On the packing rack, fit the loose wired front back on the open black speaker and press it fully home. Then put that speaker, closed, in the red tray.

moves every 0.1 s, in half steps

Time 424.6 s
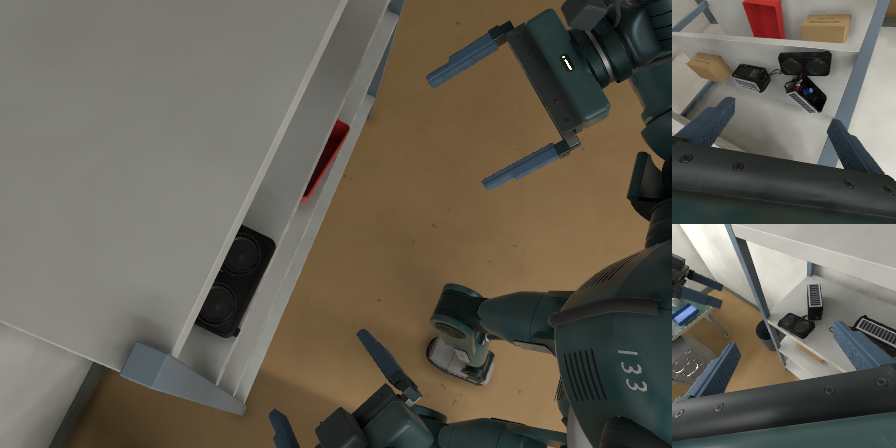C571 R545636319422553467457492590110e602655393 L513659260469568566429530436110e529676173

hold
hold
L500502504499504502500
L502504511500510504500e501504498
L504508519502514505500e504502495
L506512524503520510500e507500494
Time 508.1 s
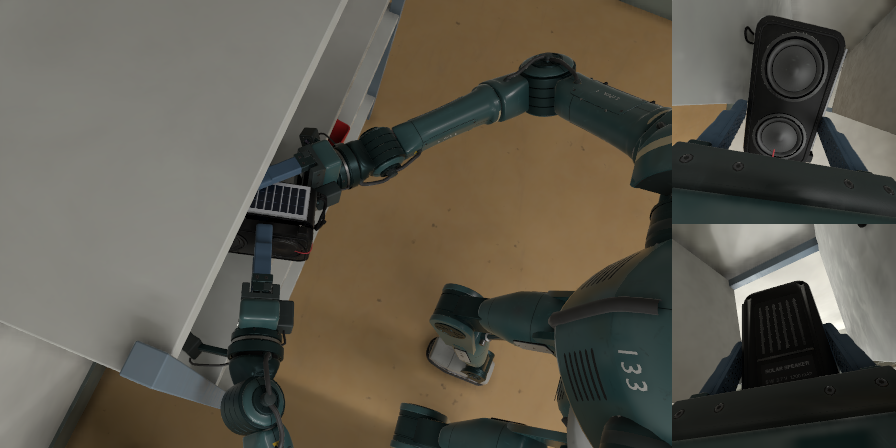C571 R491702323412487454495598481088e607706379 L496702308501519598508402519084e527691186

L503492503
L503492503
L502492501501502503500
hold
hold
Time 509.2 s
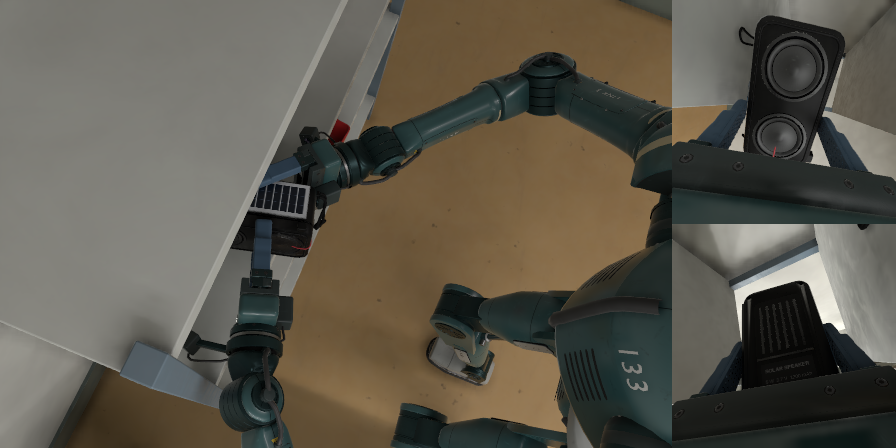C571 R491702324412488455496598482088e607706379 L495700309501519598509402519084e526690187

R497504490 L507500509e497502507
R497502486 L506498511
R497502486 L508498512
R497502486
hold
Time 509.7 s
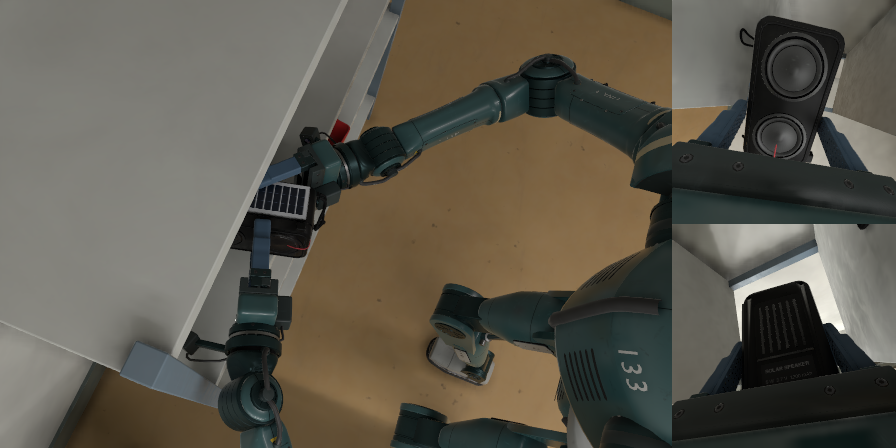C571 R491702323412488455496598482088e607706378 L495700309501520598509402520084e526689187

hold
hold
hold
R497502486 L509500514
R496502483
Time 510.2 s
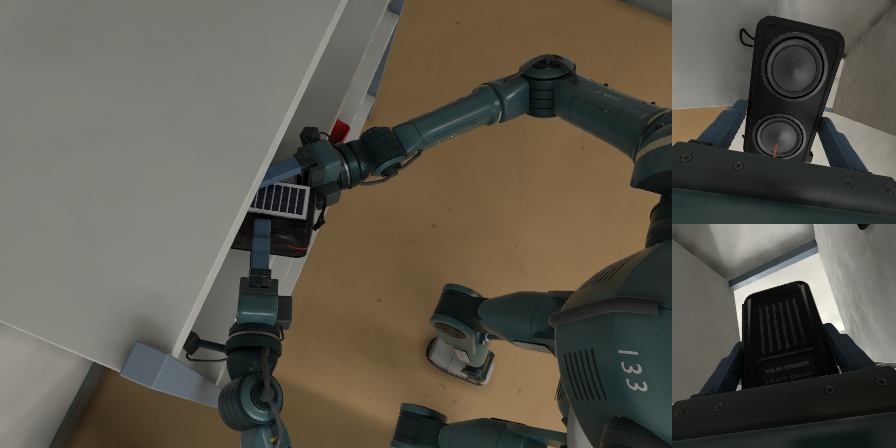C571 R491702323411488455496598482088e607706378 L495700309501520598509402519084e526689187

R497502480 L511500517
R496500477 L512498518
R497500475 L514498520
R496498473 L515498523
R496500473 L516498525
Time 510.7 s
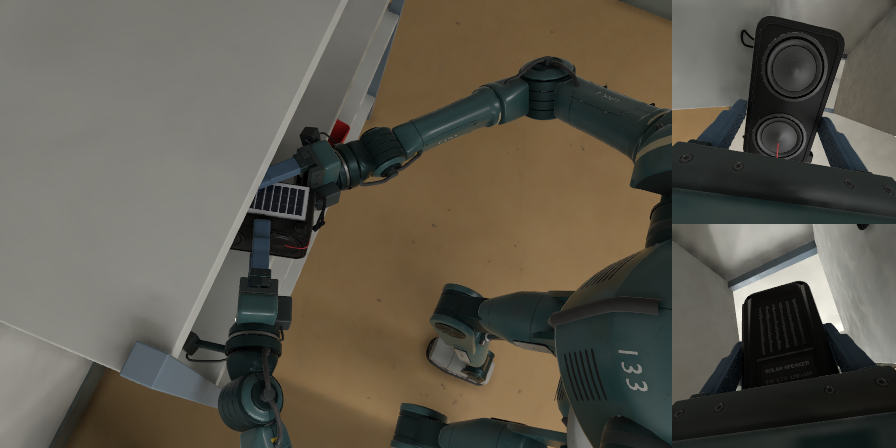C571 R491702323411489455496598483088e607707378 L495700309501520598509403520084e525689187

R496498471
hold
hold
hold
R497502475 L515500523
R498502478 L516498519
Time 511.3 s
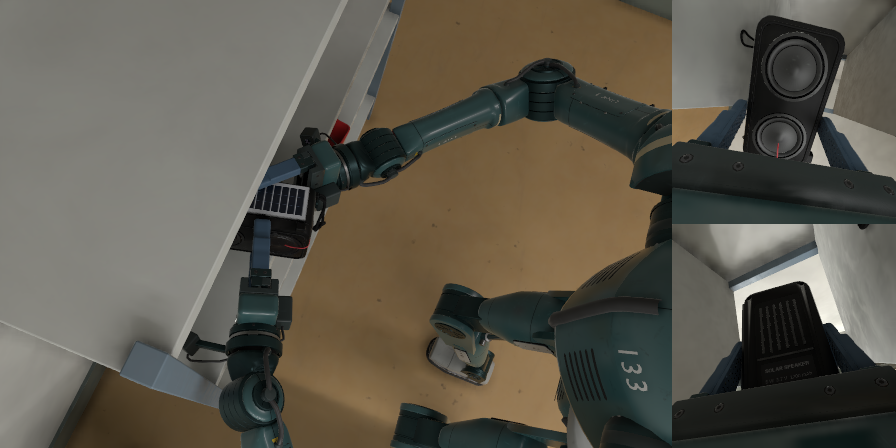C571 R491702323411488456496598482088e607708377 L495700309500520598509403520084e526689187

R499502485 L513498516
R498502493 L513496511
R498504499 L510496508
R499506504 L509496504
R499506508
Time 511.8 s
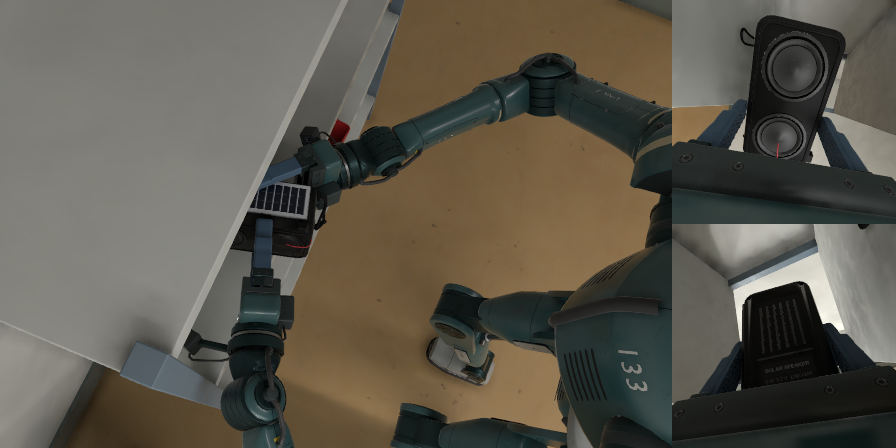C571 R491702323412488454496598483088e607706379 L496700309500520598509403520084e525689187

R498508510 L506496500
R498506510
R498506510
R498506510
R498506510 L505494498
hold
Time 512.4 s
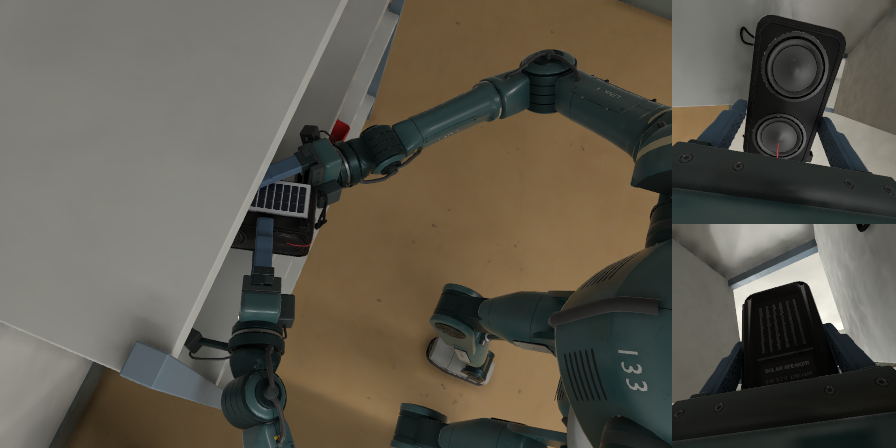C571 R491702324412488454496598483088e607705380 L496700310501521598509403520084e525689187

hold
hold
L500500500500500500500
hold
hold
hold
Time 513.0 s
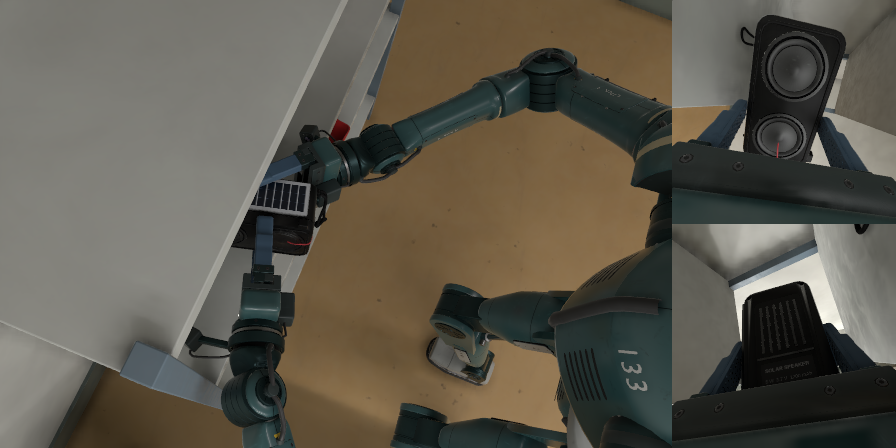C571 R491703324412488454496598482088e607704380 L496701310501521598509403521084e525688188

hold
L500500500500500500500
hold
hold
hold
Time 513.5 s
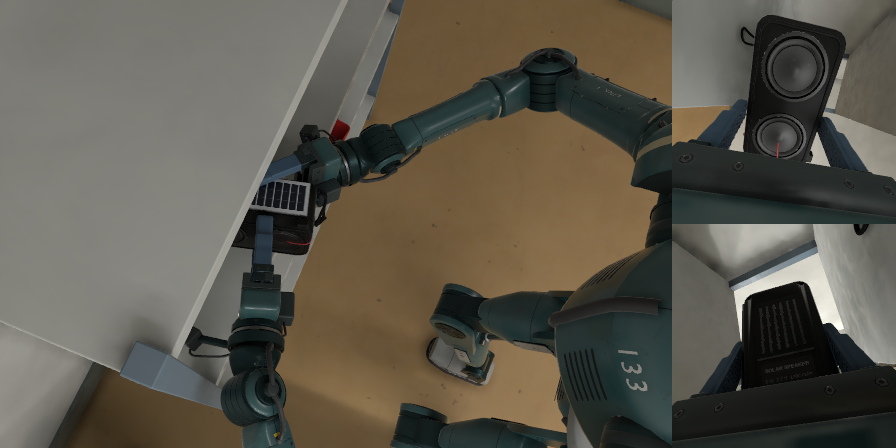C571 R491703324412488454496598482088e607704380 L496701311501521598509403521084e525688188

L500500500
hold
hold
hold
L501498498500500500517
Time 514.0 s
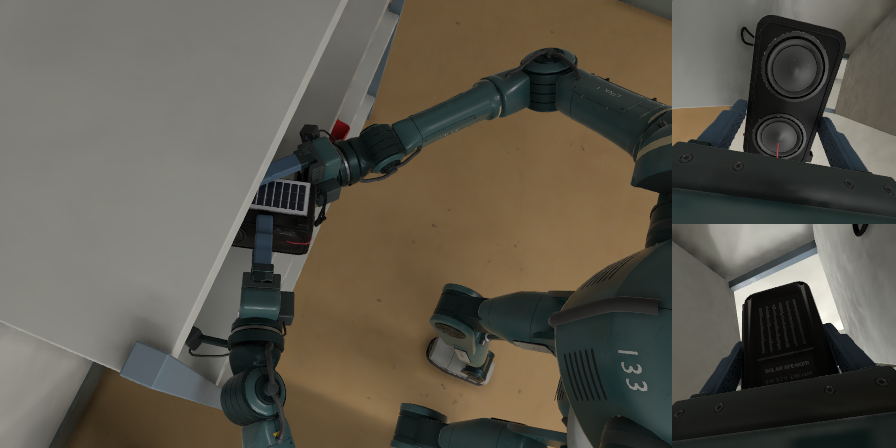C571 R491703325412488454496598482088e607704380 L496701311501521598509403521084e525688188

hold
hold
hold
hold
hold
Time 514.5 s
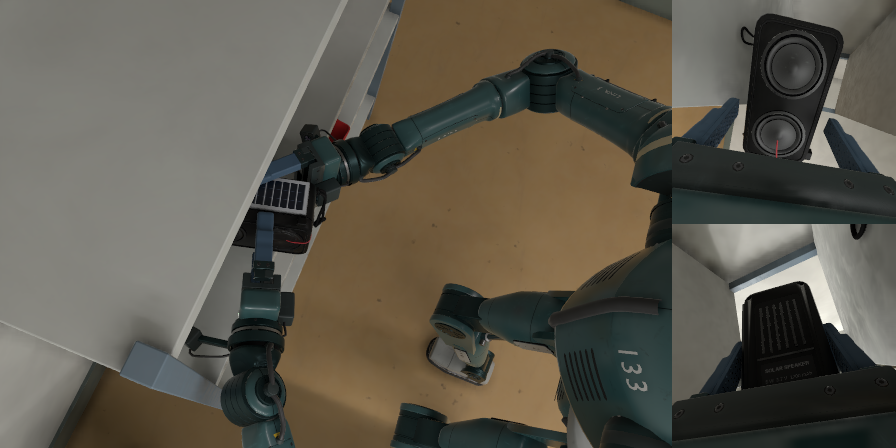C571 R491703325411488455496598482088e607705380 L496701310501521598509403521101e525688188

L501500498
L504496491504502500500
L508490479506502500500
R502498501500500500500 L513492466504500500500
R508498501503500499500 L517496457503498499500
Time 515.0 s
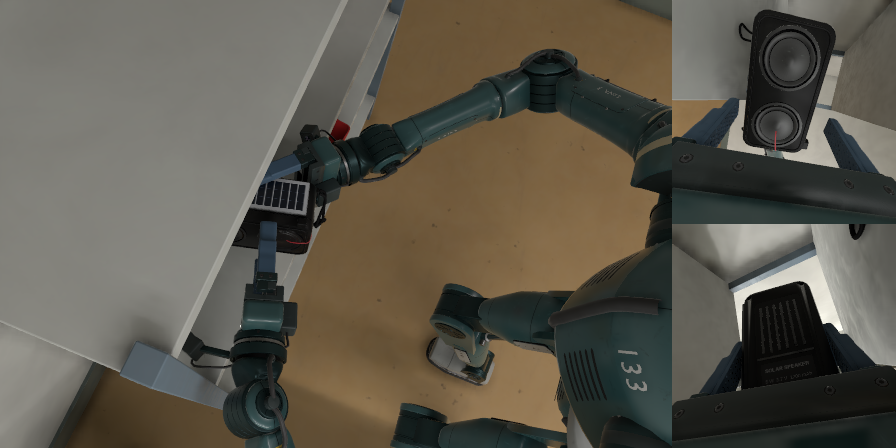C571 R491704325411489455497598482088e607705380 L497699306501519598509402518101e527690184

R527498502510498497500 L520502443501494498500
R548498504516496498500 L522504433500488500500
R571498506525494497500 L523510425500482500500
R583498507531492493500 L520516422500478500500
R587498508533492493500 L514522420501472498500
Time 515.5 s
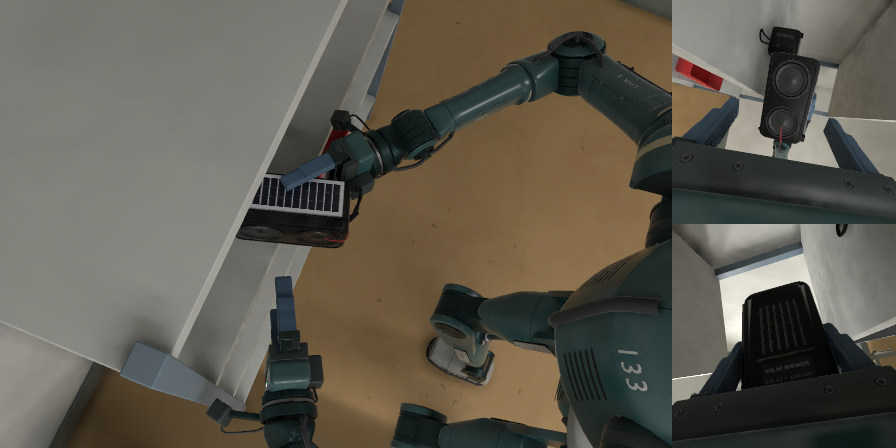C571 R506703326413502450502600501088e619700387 L503702288488519598506402519101e538685165

R582500510533492493500 L509526422501468498500
R572500513532492495500 L505522438500472500500
R564500516533494498500e548434531 L503514460500482500500
R559502521535496499500 L499508480
R554500521534496500500 L500504494500498500500
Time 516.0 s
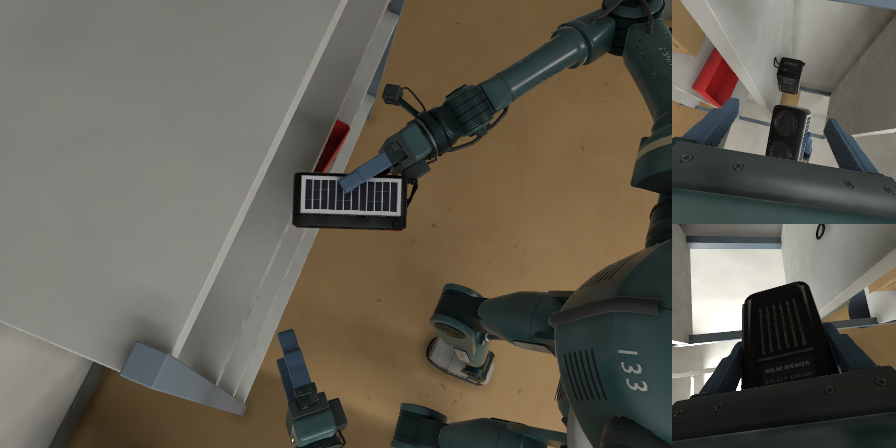C571 R523704330417520449505595529088e634684396 L504706274469518593502402520101e549680154

R552500520532496500500
R550500520530496499500
R539500515524496499500
R526500510517498500500
R513500505
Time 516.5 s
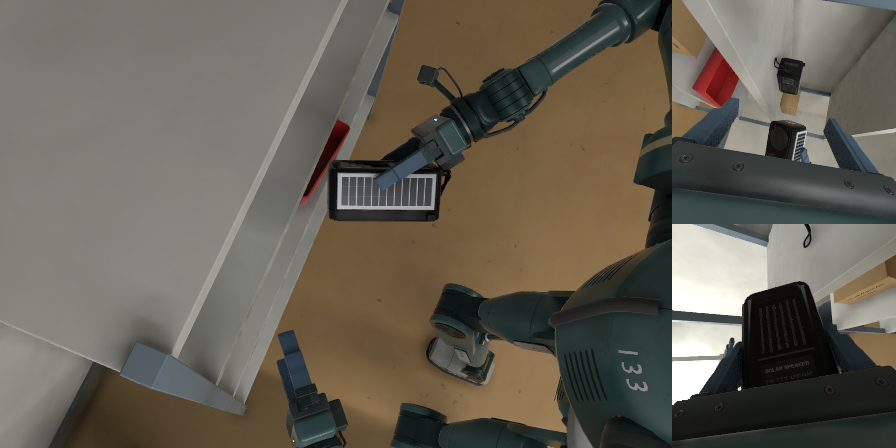C571 R536704335419535454504583556088e644673398 L504706274469518593502402520101e549680154

hold
hold
hold
hold
hold
R497498501
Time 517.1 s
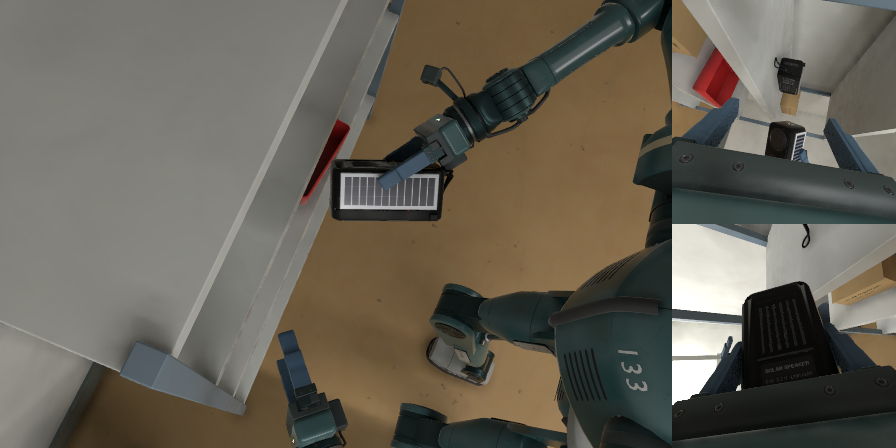C571 R537704335419535454504583556088e645673398 L504706274469519593502402520101e549680154

hold
hold
hold
hold
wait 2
R502502501
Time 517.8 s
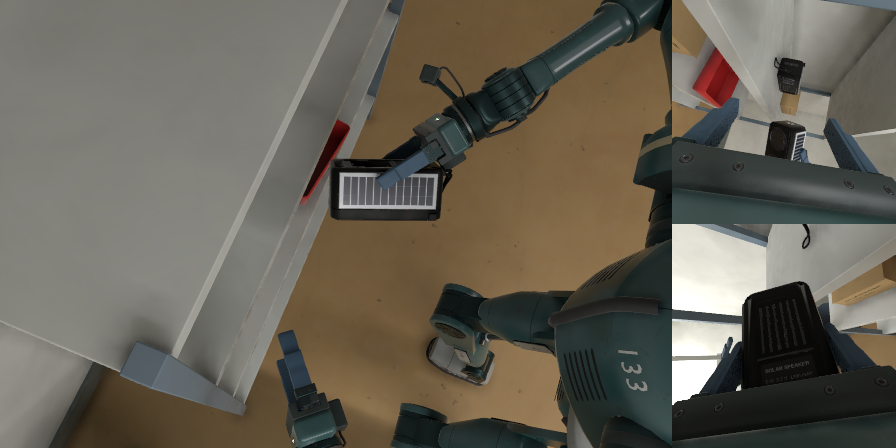C571 R537704335418535454504583556088e645673398 L504706274469519593502402520101e549680154

R502506501e499502502 L500506500e497500501
R500514500e499510502 L500516500e497510501
R499522497e500522500 L500524500e500520500
R501530498e500532500 L500530500e500530500
R500538500e500538500 L500538500e500538500
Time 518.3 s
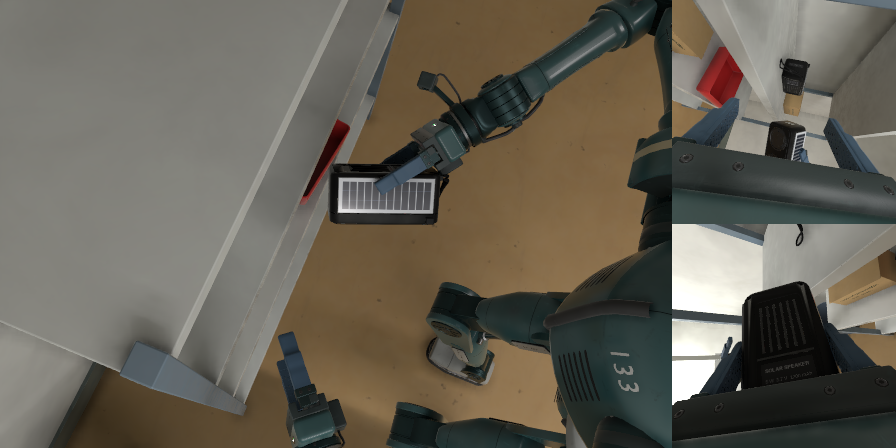C571 R537709335419535454504583556088e644677398 L504711274469519593502402520101e548684154

R500544500e500544500 L499546497e502544501
R500548500e500548500 L499550497e504552500
R500552500e501550498 L500554500e504558501
R500550500e500548500 L500552500e502552501
R500544500e500544500 L500546500e500542500
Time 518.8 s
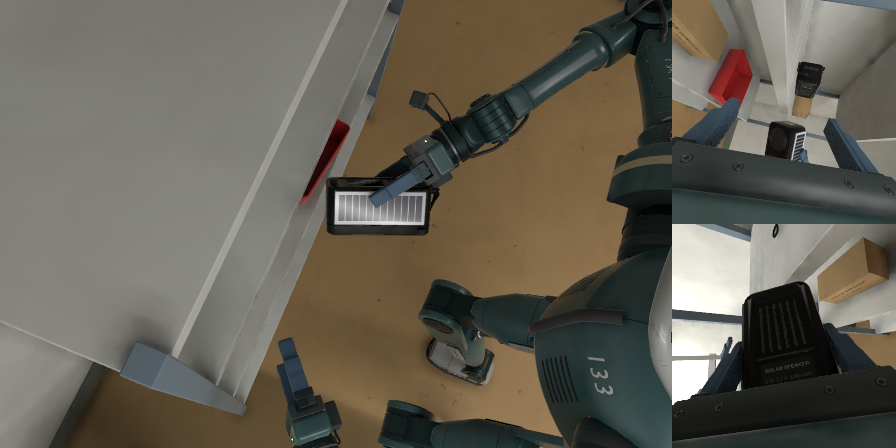C571 R537723335419535454504583556088e644690398 L504725274469519593502402520101e549698155

R502542501e502544501 L501544498500500500500e500542500
R502542501e502544501 L501544498e500544500
R501542498e500544500 L500544500e500544500
R501542498e500544500 L500544500e500544500
R500544500e500544500 L500546500e500546500
